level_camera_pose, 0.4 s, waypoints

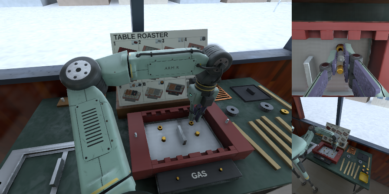R 197 406 352, 0 100 0, 98 0 17, 11. Base. Camera 477, 0 65 76, 100 0 0
R549602338500600500598500517011 B500500500

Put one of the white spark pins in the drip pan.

R549603338500600500598500518000
